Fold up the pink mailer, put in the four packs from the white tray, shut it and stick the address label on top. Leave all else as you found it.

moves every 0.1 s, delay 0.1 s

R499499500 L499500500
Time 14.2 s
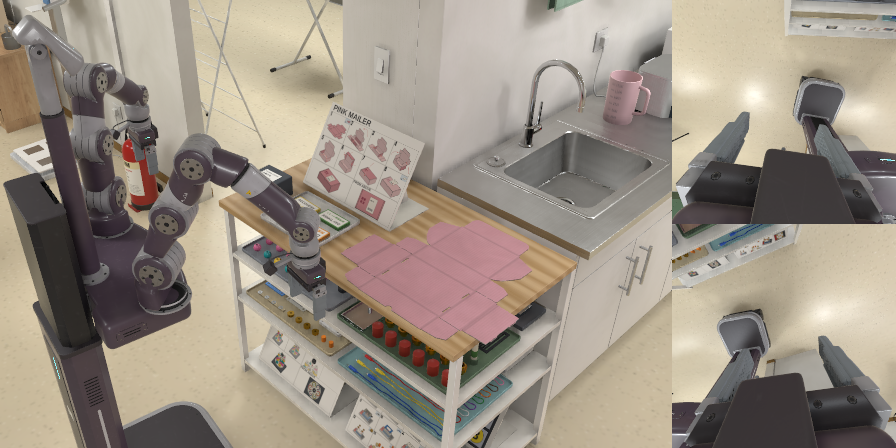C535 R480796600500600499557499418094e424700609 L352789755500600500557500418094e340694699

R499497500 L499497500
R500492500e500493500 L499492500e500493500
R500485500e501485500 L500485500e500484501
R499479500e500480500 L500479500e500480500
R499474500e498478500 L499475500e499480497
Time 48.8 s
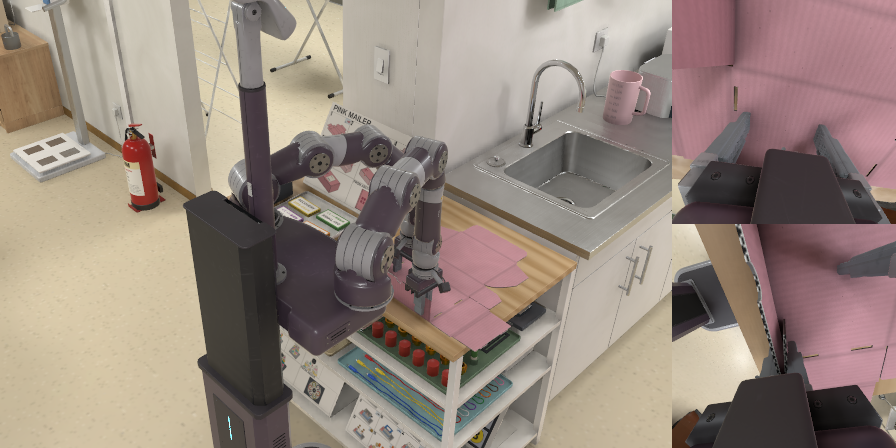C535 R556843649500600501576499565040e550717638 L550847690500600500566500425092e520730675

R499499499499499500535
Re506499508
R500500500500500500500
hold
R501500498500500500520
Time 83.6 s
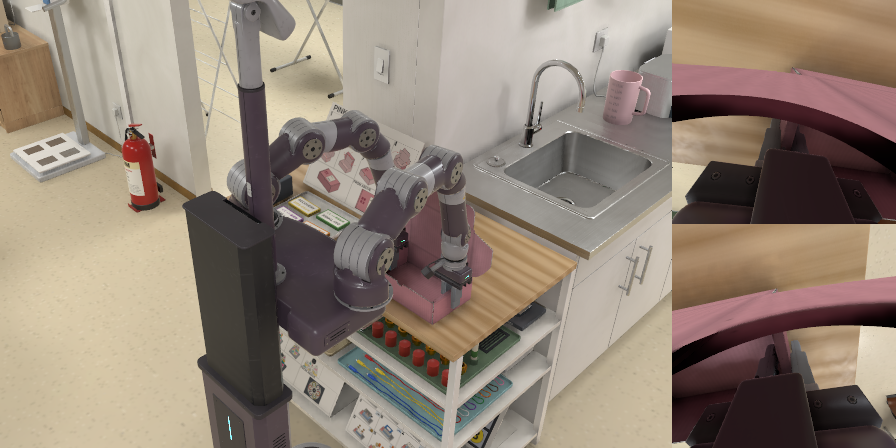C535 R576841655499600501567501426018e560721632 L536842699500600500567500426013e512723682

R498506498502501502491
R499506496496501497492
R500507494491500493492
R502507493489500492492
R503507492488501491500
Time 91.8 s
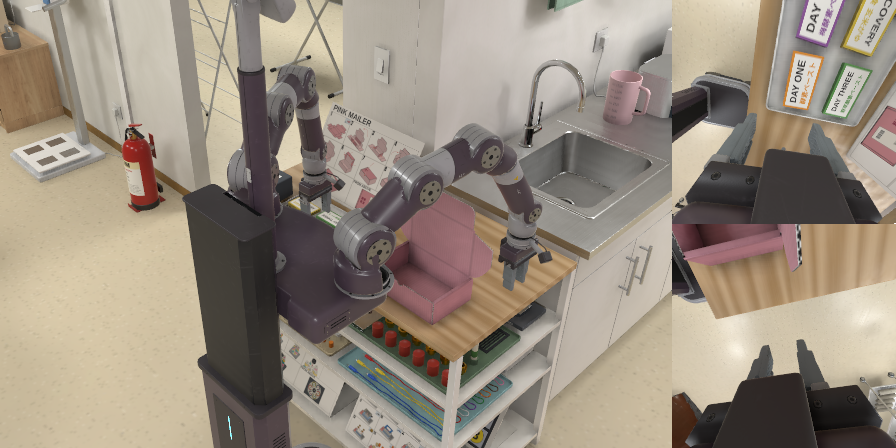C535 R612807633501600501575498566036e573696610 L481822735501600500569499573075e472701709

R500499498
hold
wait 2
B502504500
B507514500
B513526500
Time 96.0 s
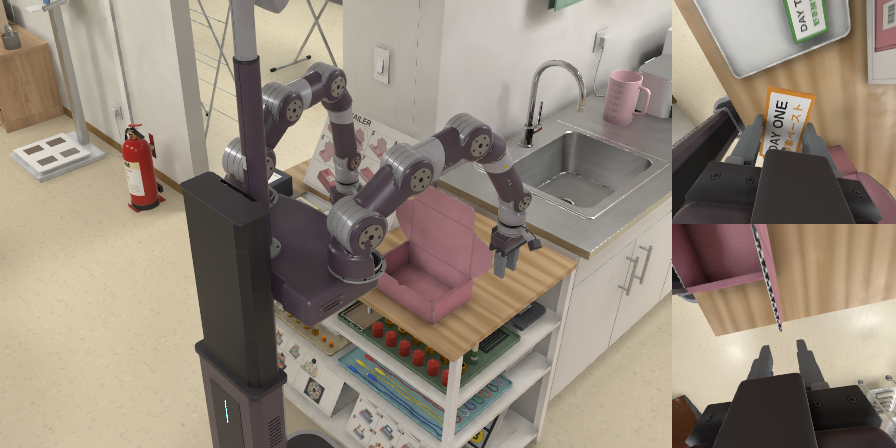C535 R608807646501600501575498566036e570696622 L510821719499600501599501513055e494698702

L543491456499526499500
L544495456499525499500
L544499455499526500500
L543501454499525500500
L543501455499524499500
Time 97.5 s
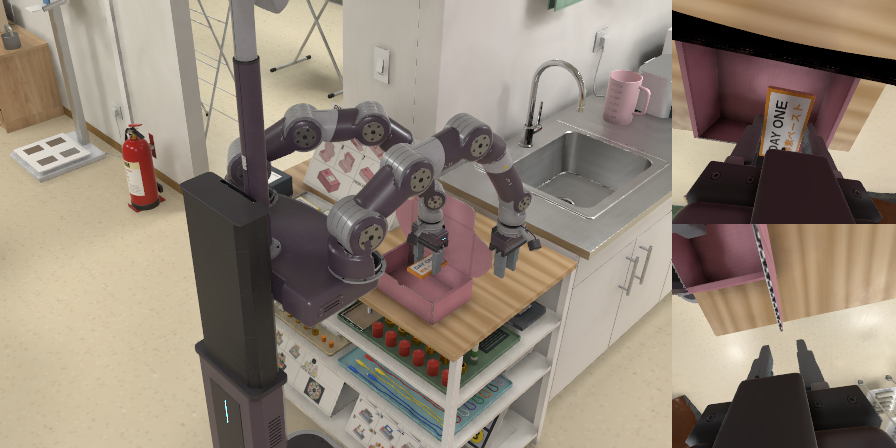C535 R608807646501600501575498566036e570696623 L560822670500600500567500425055e518709664

L503537502500501500500
L504544503
L503542502
L501533501
L499523501
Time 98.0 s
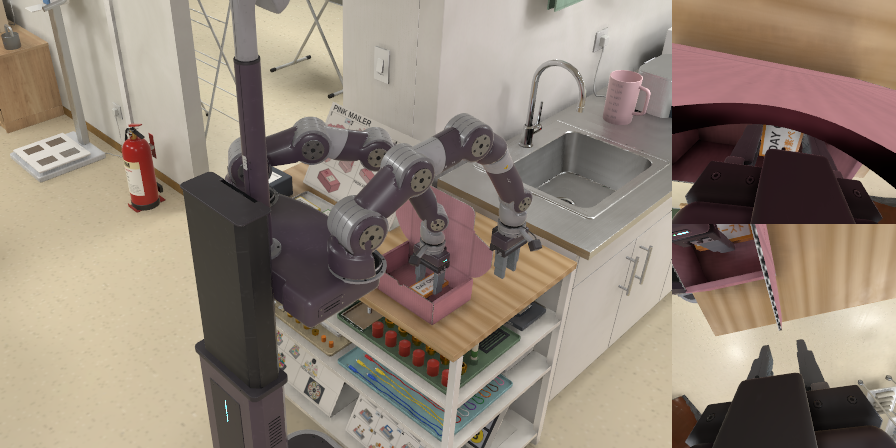C535 R608808646501600501575498566036e570696622 L562842671499600500566500425055e521729665

L498513500
L499506500501500499515
hold
hold
L498500500
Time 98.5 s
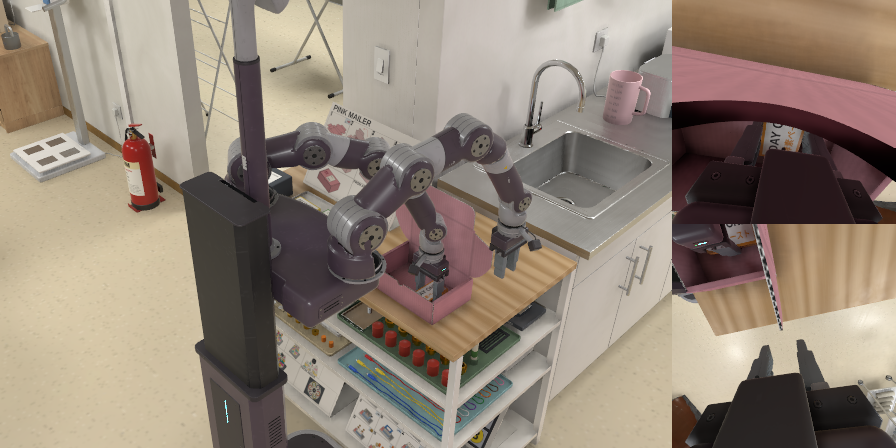C535 R608807646501600501575498566036e570696622 L562846671500600501566500425055e521733665

hold
hold
L499494500
L499472500
L498449501
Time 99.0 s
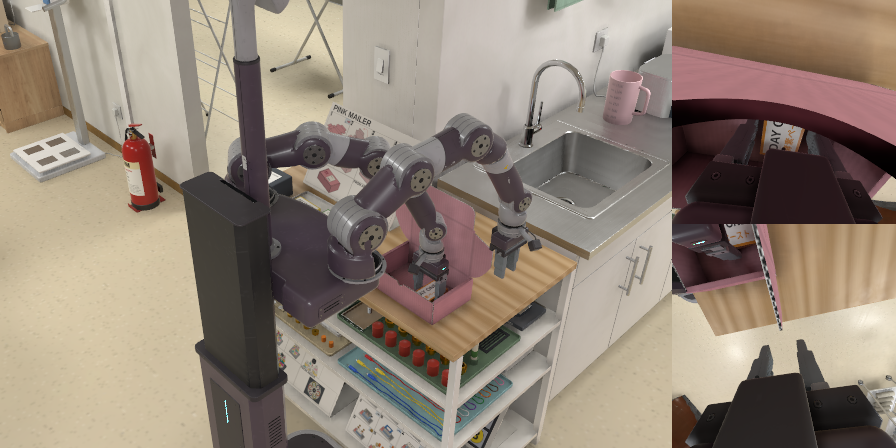C535 R608808646501600501575498566036e570696622 L562841671500600501566500425070e521728664

L490443509500496500500
L481451519499490501500
L470470531499483501500
L459487542500477501500
L455496546500475501500
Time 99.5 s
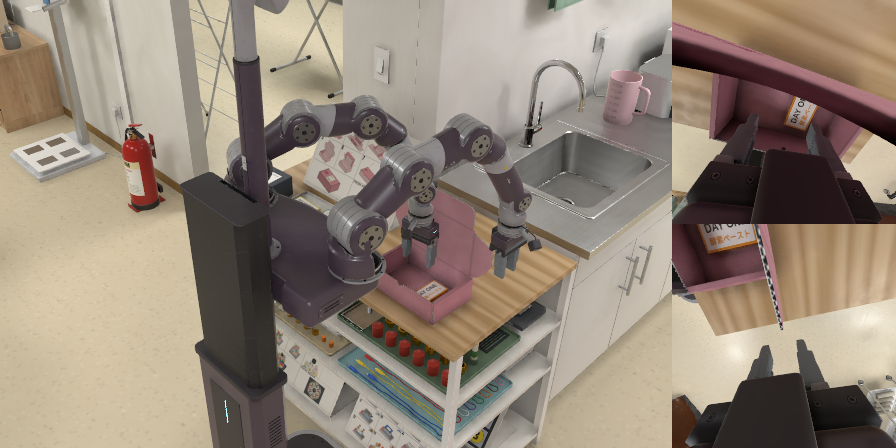C535 R608807646501600501575498566036e570696623 L550821683500600500582500442070e514705673

L454498547500475501500
L454498546500474501500
L455498545501475500500
L453499546501476500500
L453501545500478501500
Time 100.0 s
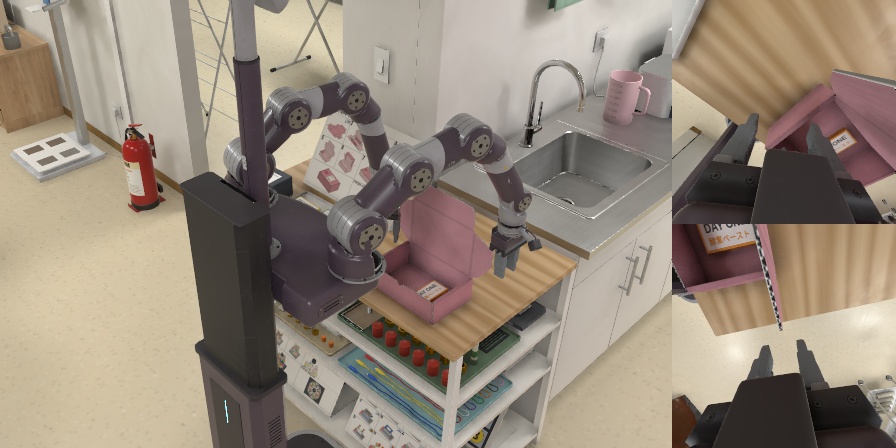C535 R608807646501600501575498566036e570696622 L522821711501600499600499490070e502699693

L454504544501480501500
L453507543501482501500
L452508542501483501500
L452508542501484501500
L452508543501484500500
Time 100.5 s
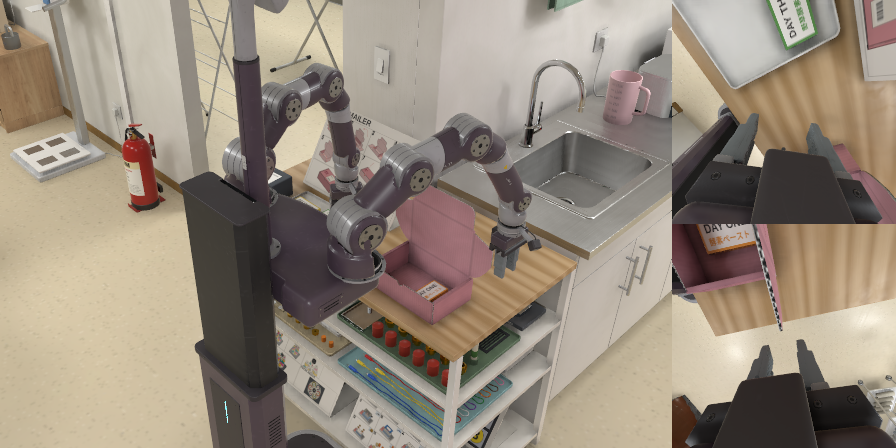C535 R608807646501600501575498566036e570696622 L499824731500600500598500520070e485702711

L452508543501483500500
L452508543501483501500
L452508542501484501503
L452508542501484501500
L452507542501484501500
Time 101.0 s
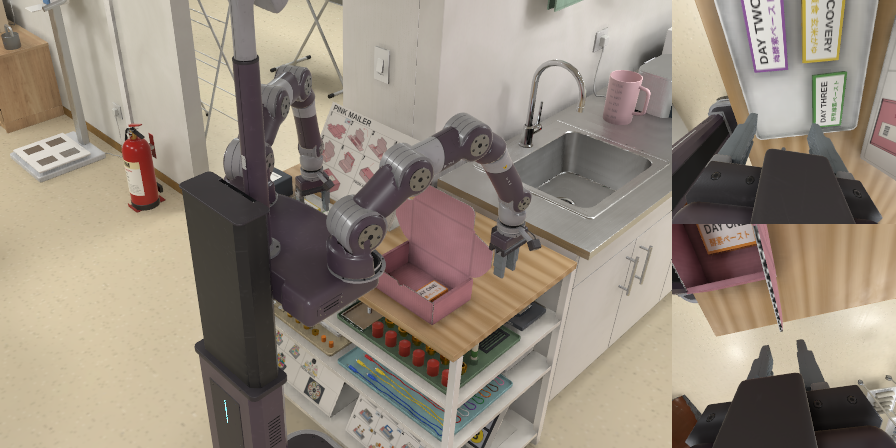C535 R608807646501600501575498566036e570696622 L471830756500600499586500552073e465709725

L452508542501483501500
L455507539501484501500
L472504524501490500500
L490501507
hold
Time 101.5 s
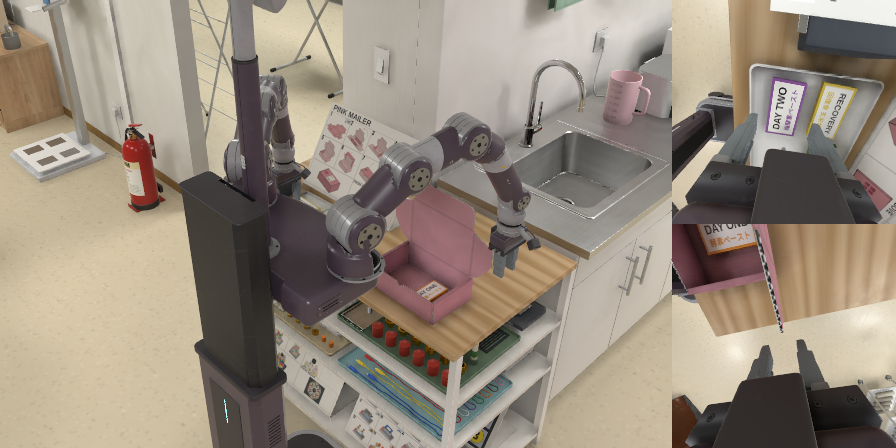C535 R608807646501600501575498566036e570696622 L456833770501600500575500566073e452717731

L500498499
L500501500
L499515500500500501500
L498529499
L498530499501500501500
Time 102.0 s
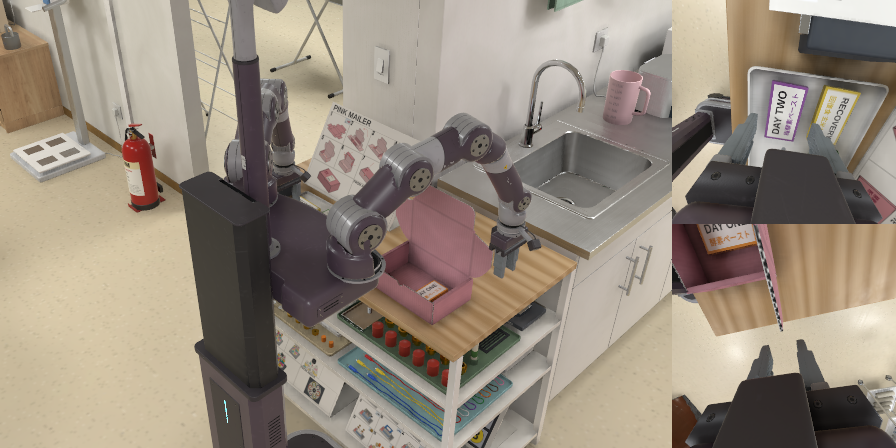C535 R608807646501600501575498566036e570696622 L455841770499600499575501566073e452724732

L499521499
L500511499
L500505499501500500460
L499501499500500500460
L499499499500500500460
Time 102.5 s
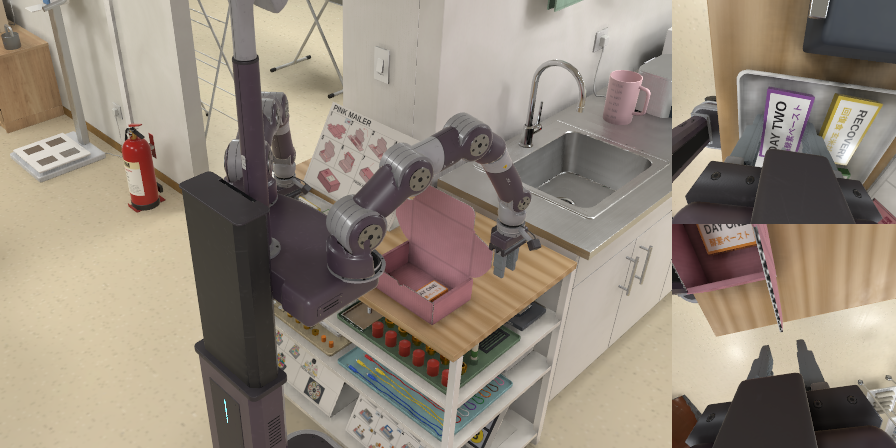C535 R608807646501600501575498566036e570696622 L455846770499600500575501566055e453730732

L500499499500500500490
L500497499500500500490
L500489499500500499490
L501477498500501499500
L508465491500504500500
L518460482500508501500
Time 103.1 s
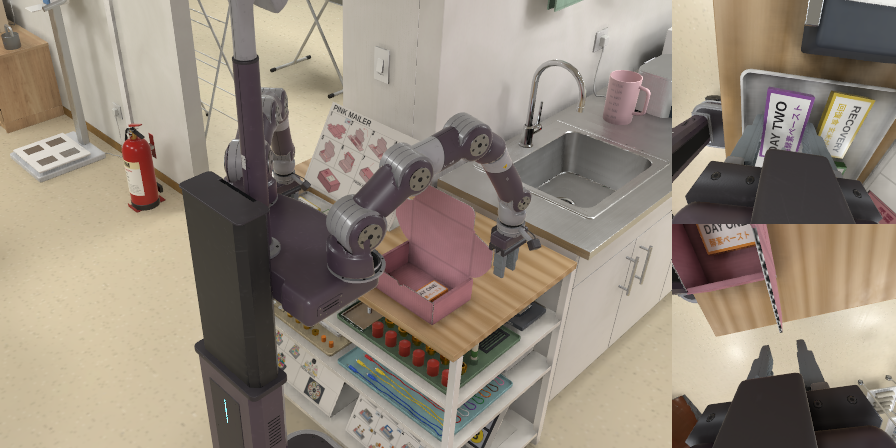C535 R608807646501600501575498566036e570696622 L457837769500600501576500565055e453721731

L531469471500514500500
Re499501500 L541483462499518500500e531475489
L545489458498519500500
L544491458499519500500
L544492458499520500500
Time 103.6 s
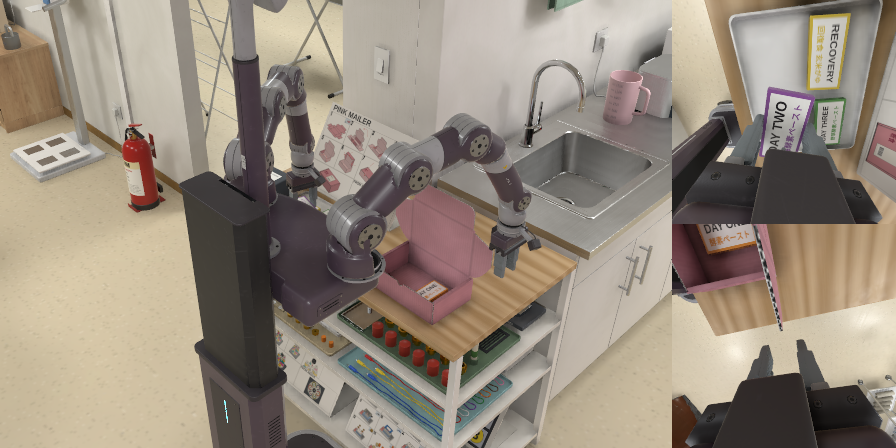C535 R608807646501600501575498566036e569696622 L478827750499600501593501537055e470706723

L544492458499520500500
L544492457499520499500
L545491458499520499500
L545491458499520500500
L545492457499520500500
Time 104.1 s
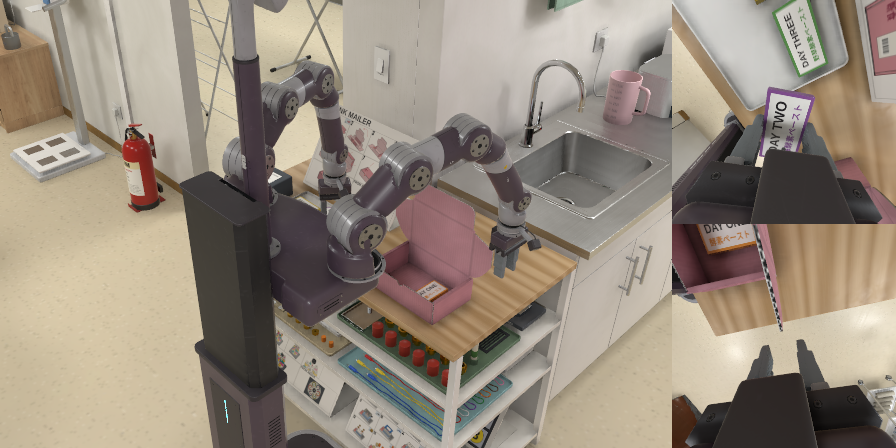C535 R608807646501600501575498566036e569696622 L503823728498600501600502500055e489700709

L544493458499520499500
L544493458499521499500
L544495458499523500500
L544498456499525500500
L543501456499525499500
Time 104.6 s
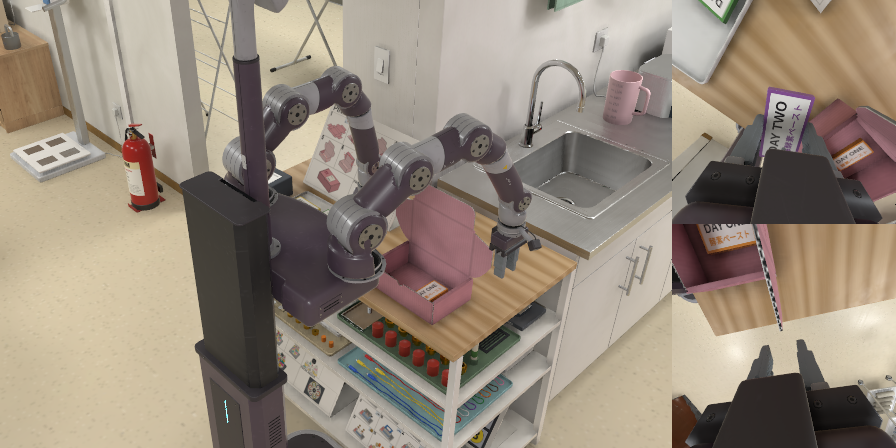C535 R608807646501600501575498566036e569696622 L528820706498600502591502460055e505699690

L543503457498526499500
L543503456499527499500
L540502459499525499500
L525501474499516499500
L508500491499506500500
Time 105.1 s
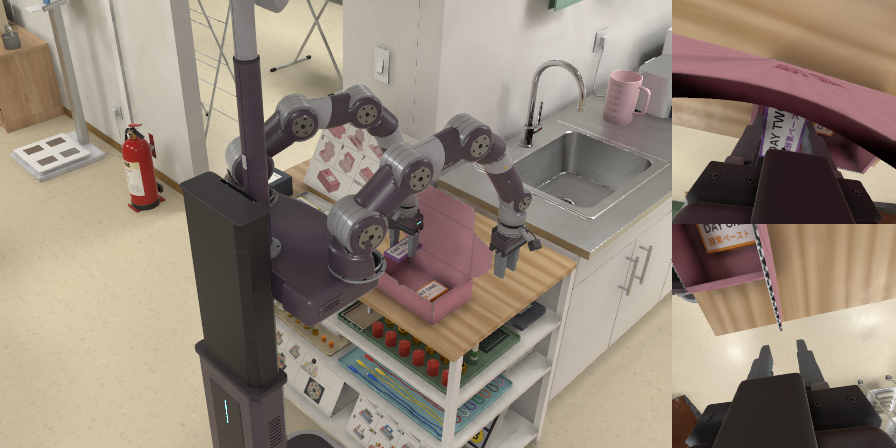C535 R608807646501600501575498566036e569696622 L549822686499600501566502425055e514705675

L500499499
hold
hold
hold
L499499500
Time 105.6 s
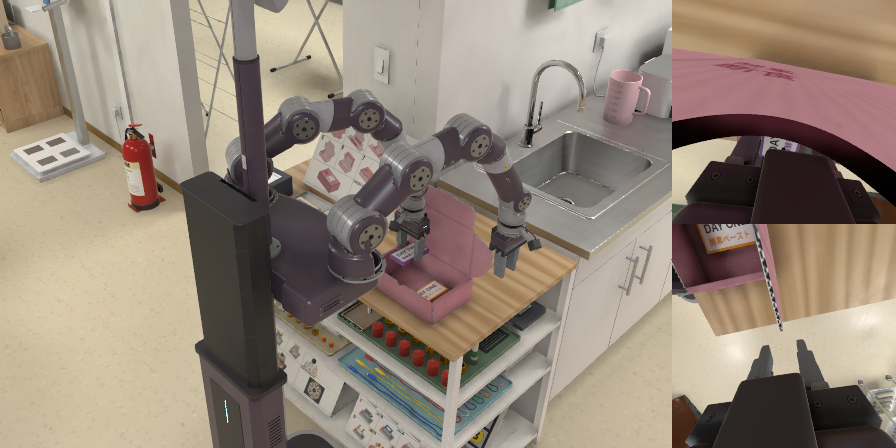C535 R608807646501600501575498566036e569696622 L549822686499600500566501425055e515705675

L498499501
hold
hold
hold
hold
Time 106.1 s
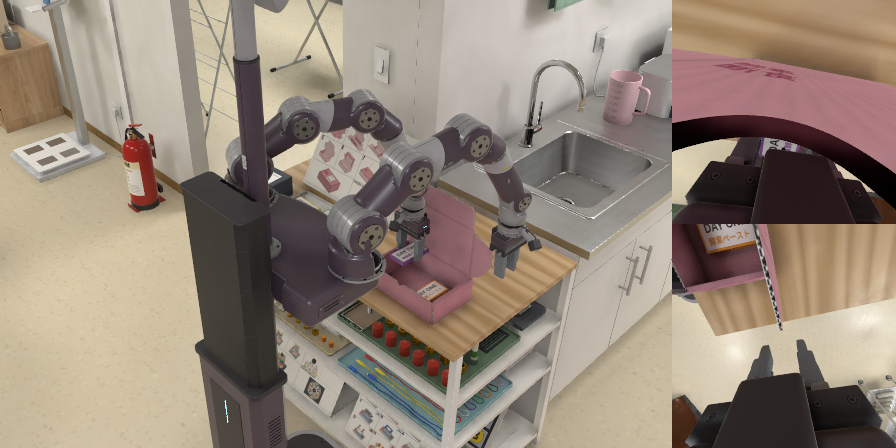C535 R608807646501600501575498566036e569696622 L549822686499600500566501425055e515705675

L497520499
L495540498500499499500
L494545499
L495540499500499499500
L495534499
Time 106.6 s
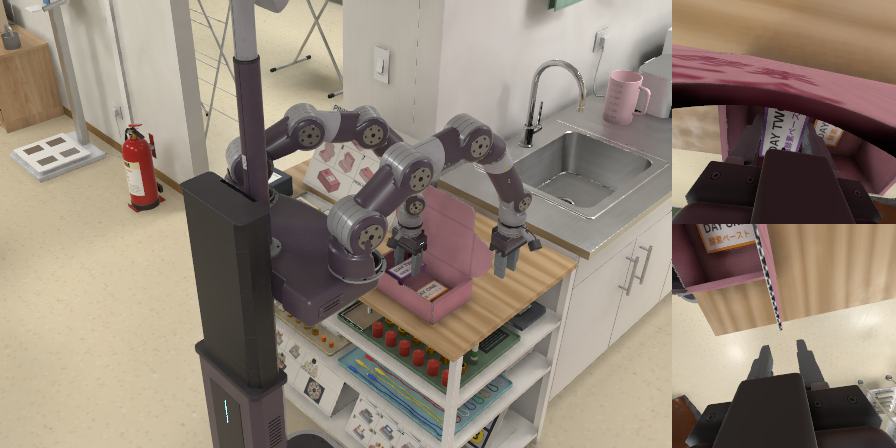C535 R608807646501600501575498566036e569696622 L547842685498600500567501426055e518721676

L497524499
L498513500
L499505500500500499515
L498503500
hold
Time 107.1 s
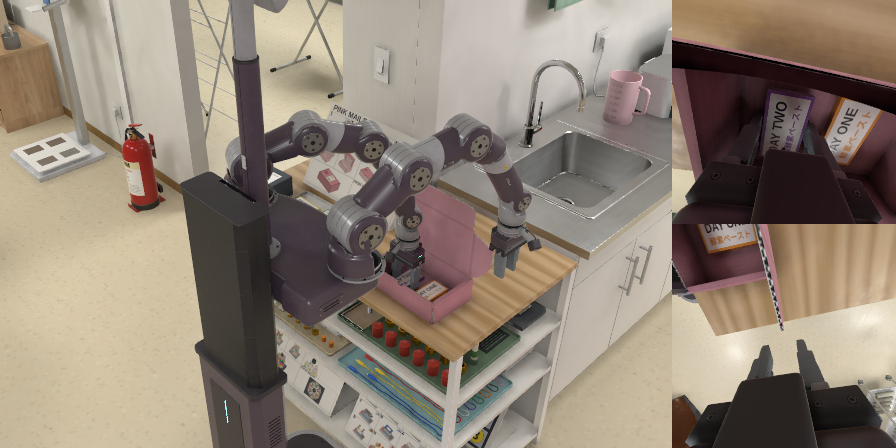C535 R608807646501600501575498566036e569696622 L547847685500600500567500426070e518727676

hold
L499496500
L499474500
L498450501501499500500
L491443507501493501500
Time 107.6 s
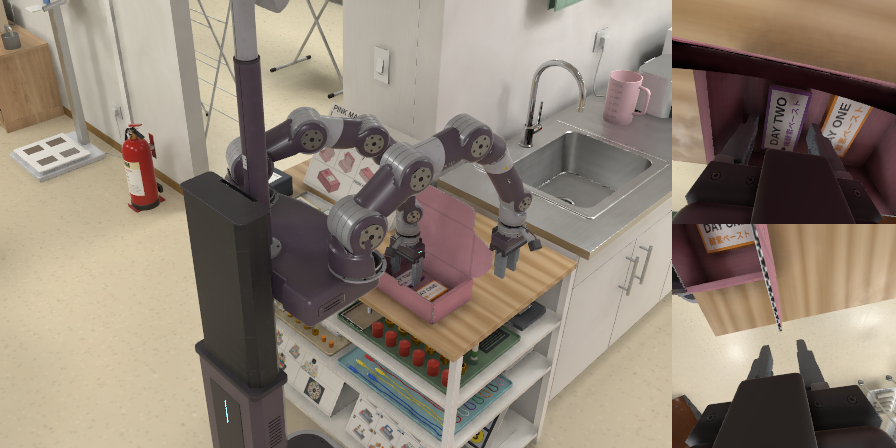C535 R609808646501600501575498566036e569696622 L547836685500600501567500426070e517717676

L483449516500486501500
L471468527499477501500
L462487535500470501500
L459495538500467500500
L458497539500466500500
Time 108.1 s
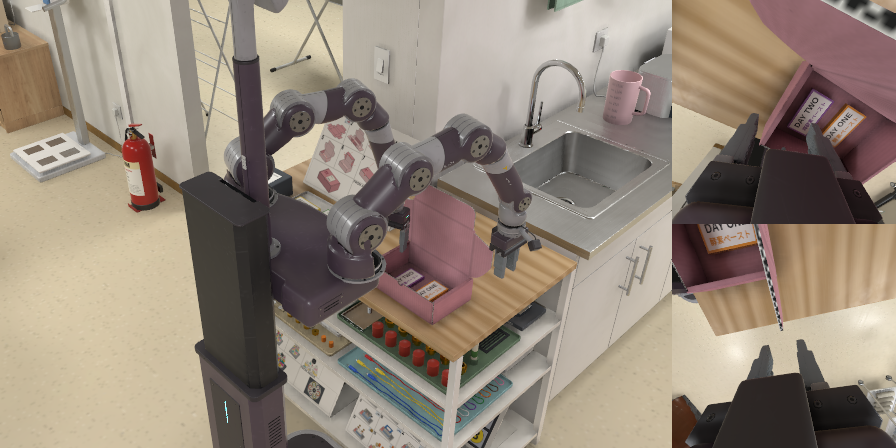C535 R608807646501600501575498566036e569696622 L531821700500600500593500463070e507700687

L460500542501467501500
L462503546501468501503
L465506551500471501500
L469509555500474500500
L471512556501476500500
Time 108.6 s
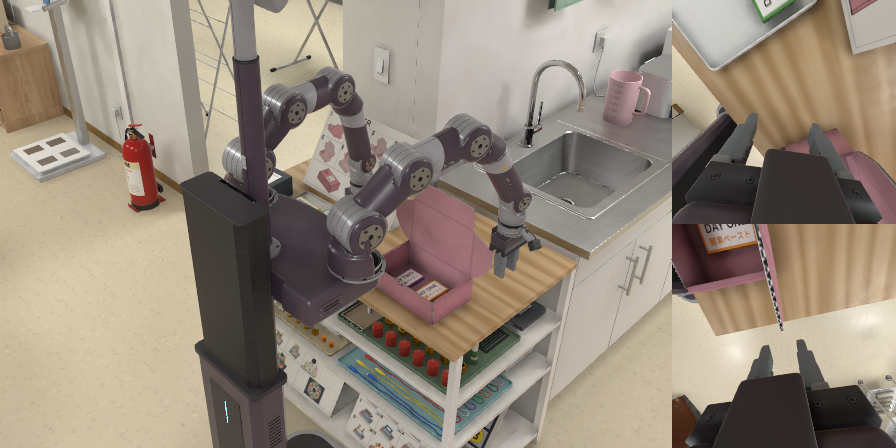C535 R608807646501600501575498566036e569696622 L512824726500600499598500519073e494703706

L472512556501476501500
L473511555501476501500
L473511555502477500503
L472511556502477500500
L475510551501478500500
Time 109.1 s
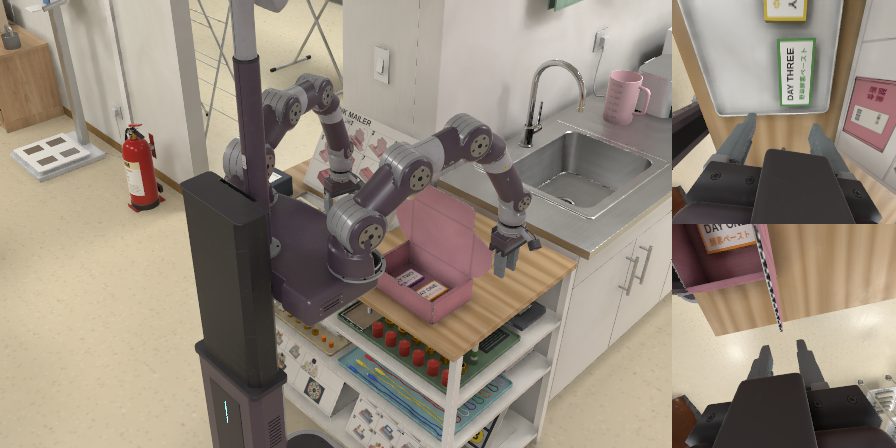C535 R608807646501600501575498566036e569696622 L497831756500600499581501559076e480715722

L484506532501486500500
L494501510
hold
hold
hold
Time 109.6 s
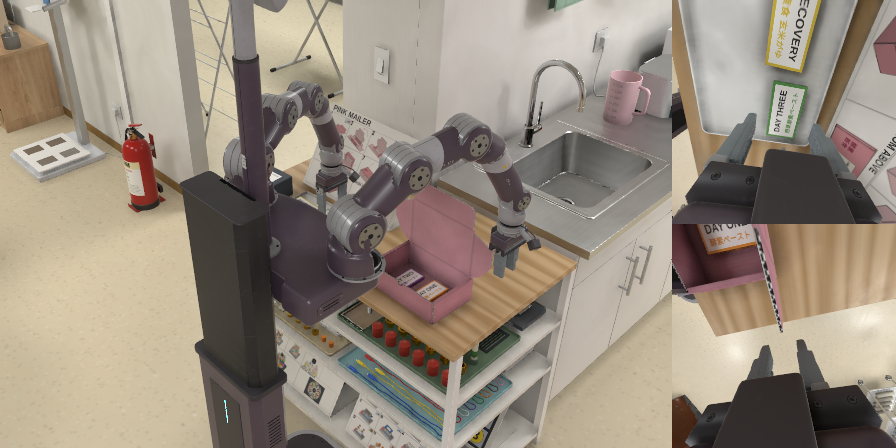C535 R608807646501600501575498566036e569696622 L493833764500600500573500569076e476720725

hold
L499516501
L500531501500499500500
L500531500
L499522499
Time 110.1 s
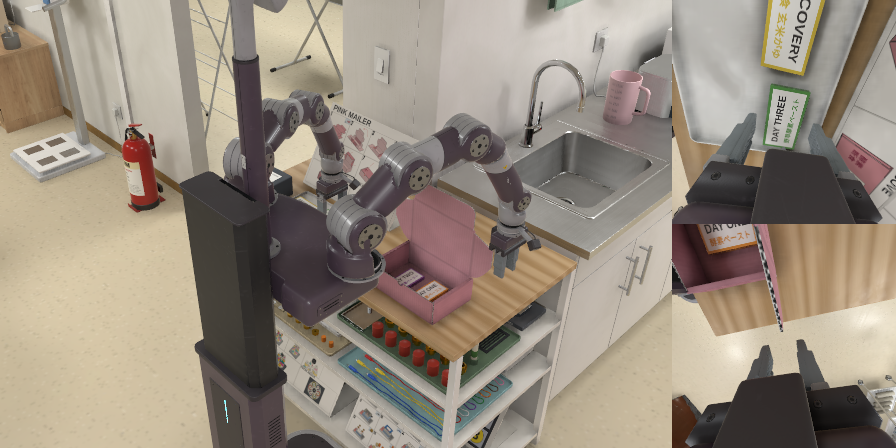C535 R608807646501600501575498566036e569696622 L493843765499600500572501569076e477730726

L499512499
L499505499501500500460
L499501499501500500460
L500499499501500500460
L500499499500500499490
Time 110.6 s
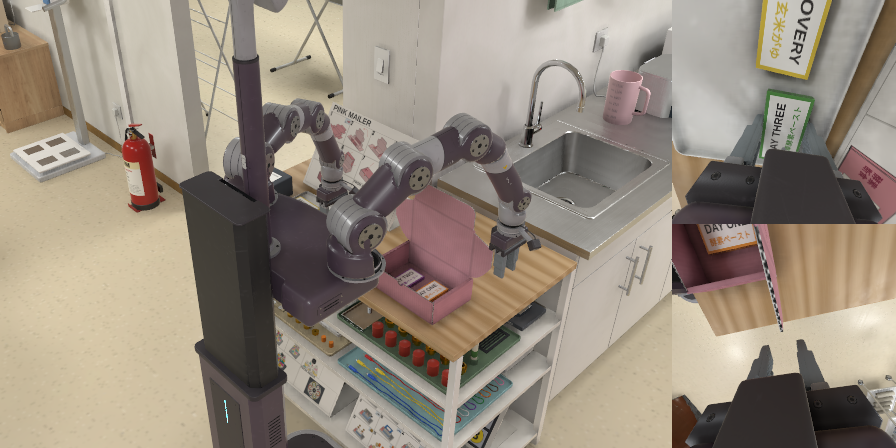C535 R608807646501600501575498566036e569696622 L493846765499600501572500569055e477734726

L500497499500500499490
L499488499500500500490
L500477497500501500500
L505464488500505500500
L511458475499510501500
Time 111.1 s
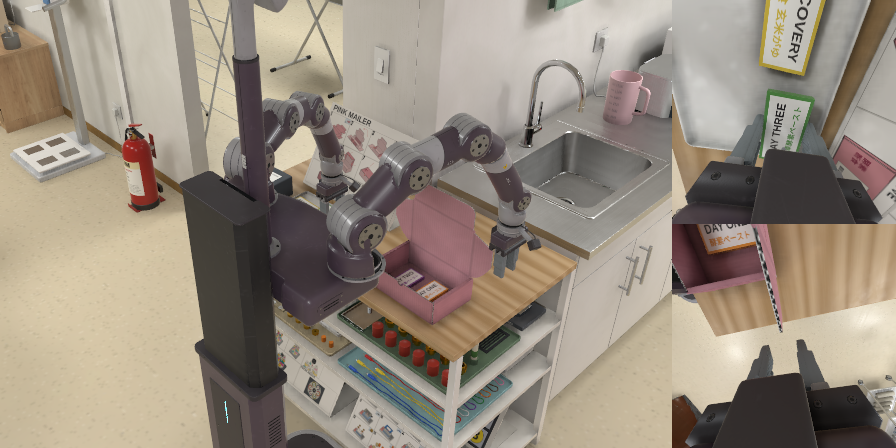C535 R608807646501600501575498566036e569696622 L494837763500600501574499567055e477723725

L518465460499518501500
L523479448499523500500
L526486443499525500500
L526487442499525501500
L526487442499525500500
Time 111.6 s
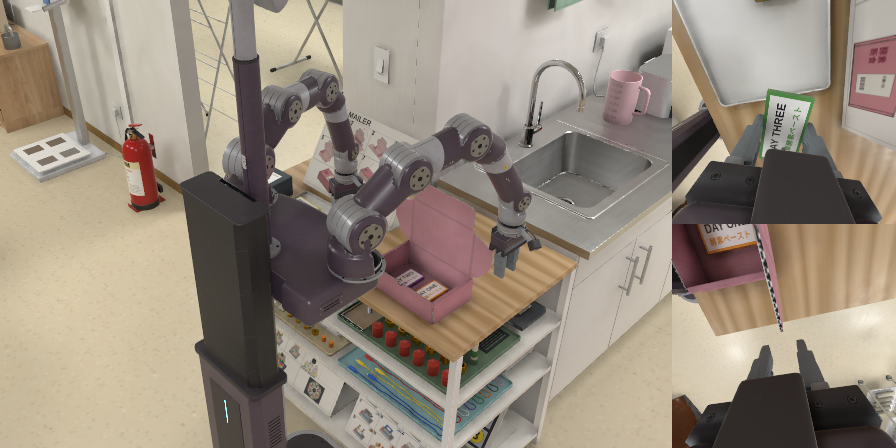C535 R608807646501600501575498566036e569696622 L508824734499600502596500527055e489705711

L526487442498526500500
L528488443498526500500
L531491444499526500500
L536495447499525500500
L540498451499524500500
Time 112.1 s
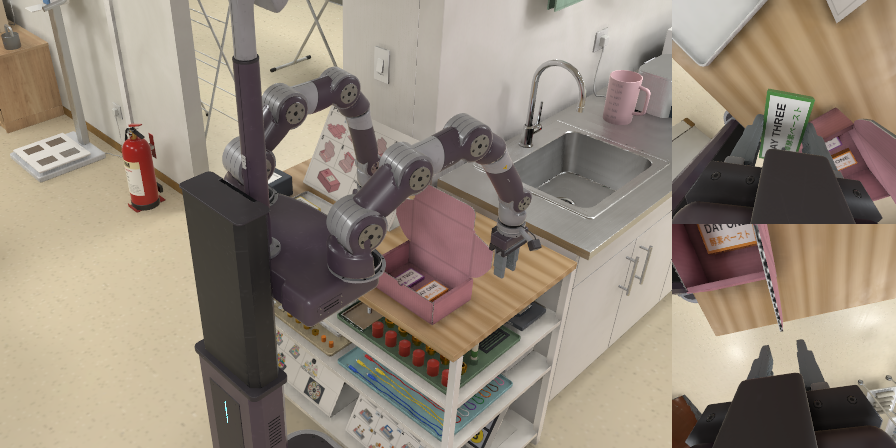C535 R608807646501600501575498566036e569696622 L524820707499600501599501484055e502699691

L543500453499524500500
L544502454499524500500
L544502454499524499500
L544501454499524499500
L544501454499523499500
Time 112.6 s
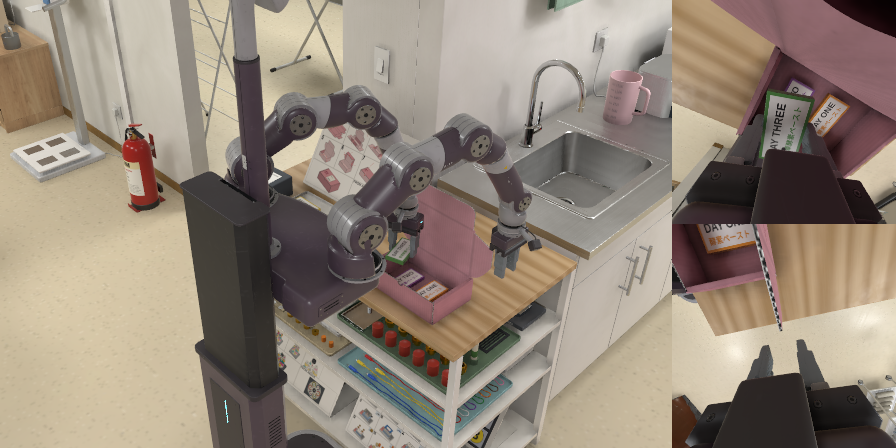C535 R608807646501600501575498566036e569696622 L549821683499600501581502442055e514705672

L541502457499522499500
L525501473499514499500
hold
L500499499
hold
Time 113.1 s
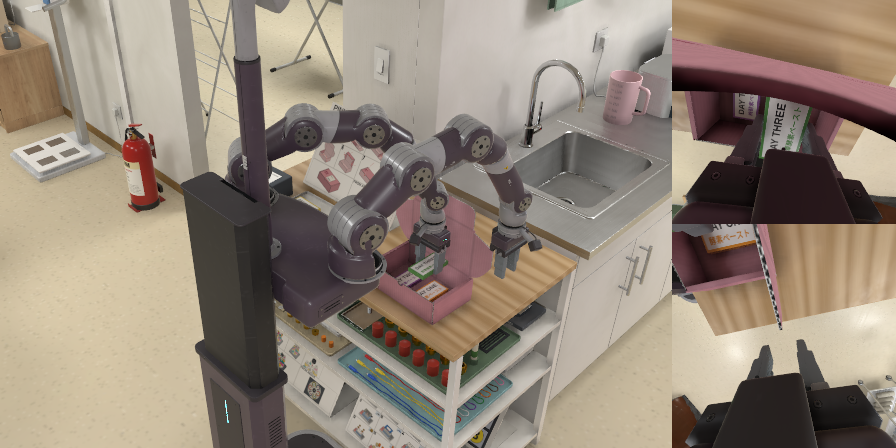C535 R608807646501600501575498566036e569696622 L561821671500600501568501426055e518710664

hold
hold
L500518500500501500500
L501535500
L501539501
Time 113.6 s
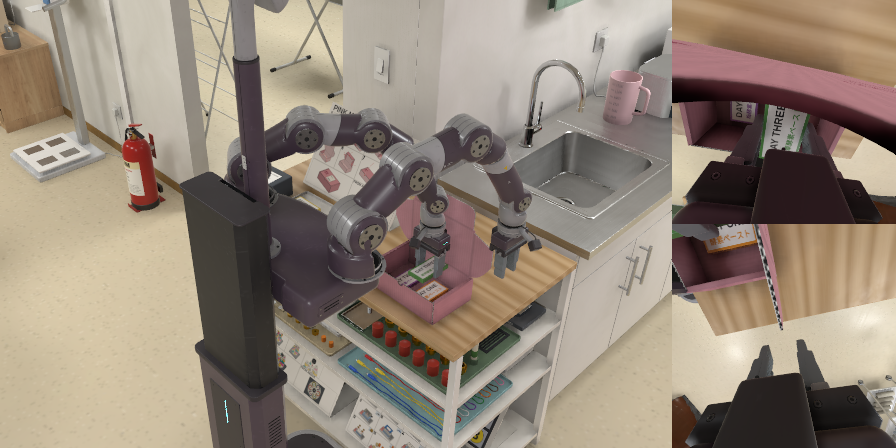C535 R608807646501600501575498566036e569696622 L562831671499600500567501426055e520717665

L501535501500501499500
L499528501
L498520500
L498512500
L499505500500500499515
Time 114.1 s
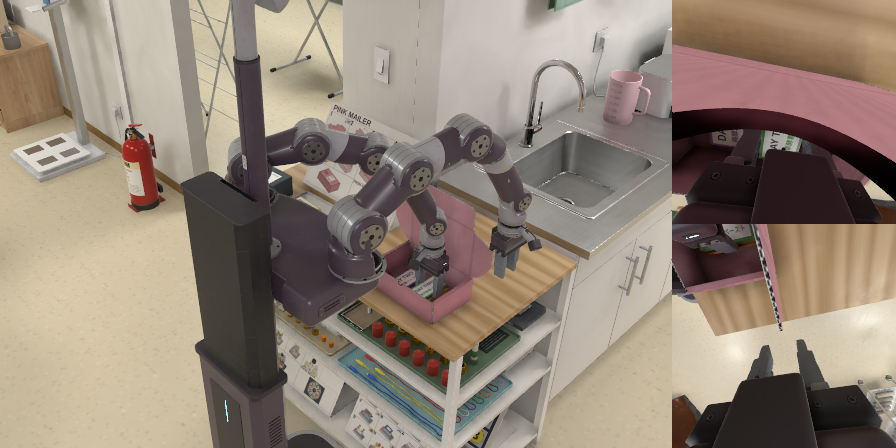C535 R608807646501600501575498566036e569696622 L562844671499600500566501425055e521731665

L499501500
hold
hold
L499495500
L499472500
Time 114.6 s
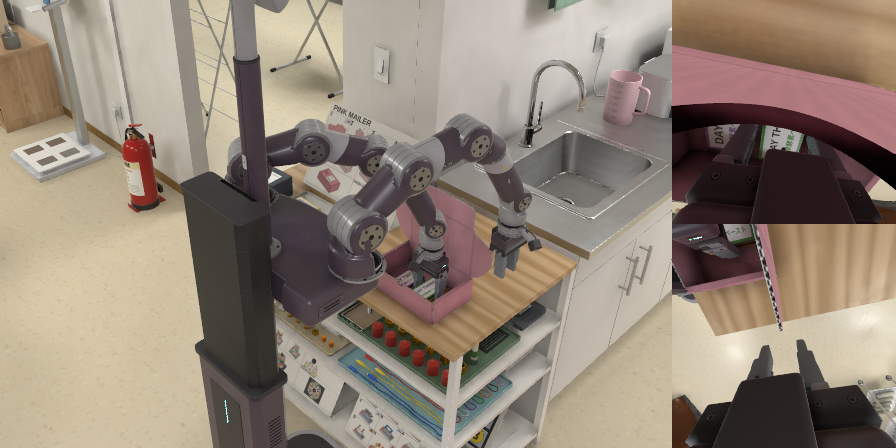C535 R608808646501600501575498566036e569696622 L562842671500600500566500425070e521730665

L497450502500499500500
L486448513500493501500
L474459525500486501500
L463477536500480501500
L457491543500476501500
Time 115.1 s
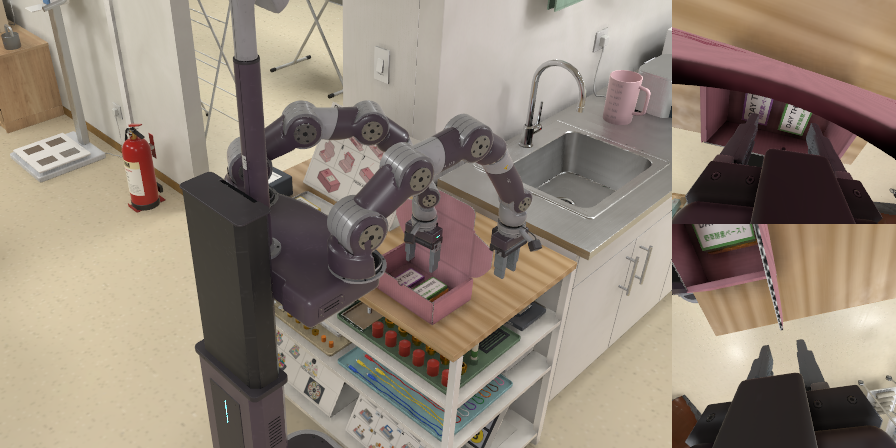C535 R608807646501600501575498566036e569696622 L553822681500600501579500439070e515707671

L454497546500475501500
L454498546500475501500
Re499501500 L454497545500475501500e483489537
L453498546501475501500
L455500547501477501500
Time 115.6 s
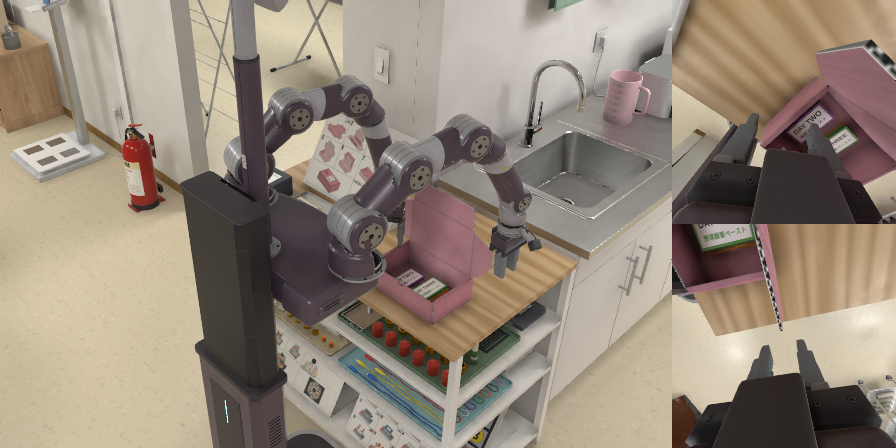C535 R608807646501600501575498566036e569696622 L528821706500600500598500482070e505700691

L458502548501479500500
L460505550501481500500
L461507550500483501503
L462507551500484501500
L462508552501484501500
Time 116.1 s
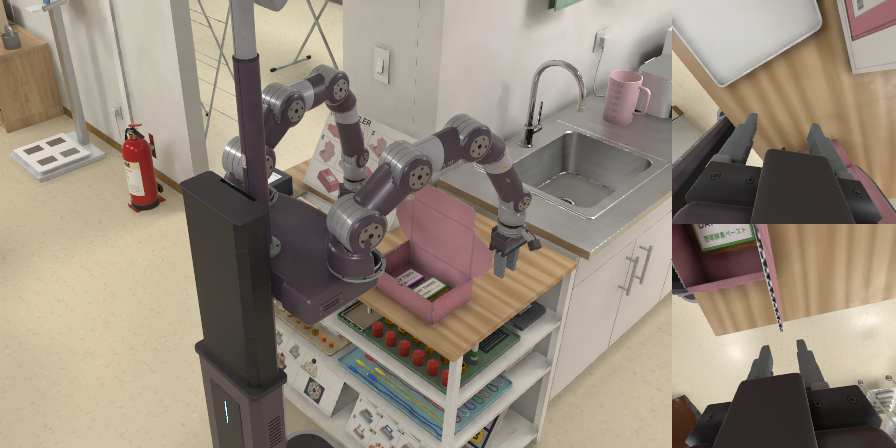C535 R608807646501600501575498566036e569697622 L507824732500600499599500516073e489703710

L463508552501484501500
L463507552501484500500
L463507552501484500500
L463508551501484501503
L463508551501484501500
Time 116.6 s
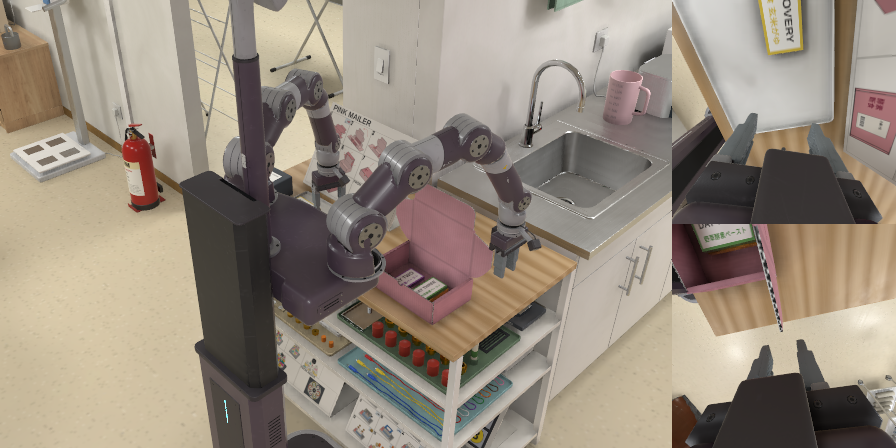C535 R608807646501600501575498566036e569696622 L487828761500600499589500545073e473713725

L463508551502484501500
L463507551502484500500
L466506547501485500500
L478504529501490500500
L492501509
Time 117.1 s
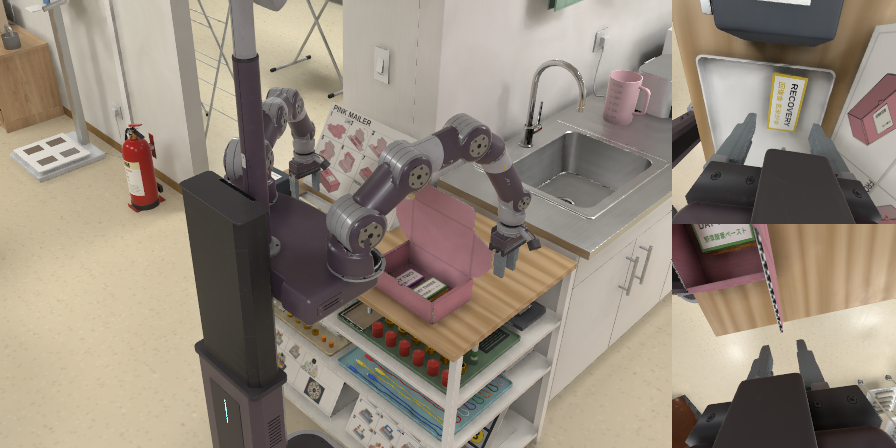C535 R608807646502600501575498566036e569696622 L469833785500600499574500567076e460730733

hold
hold
L500499499
hold
L499508500
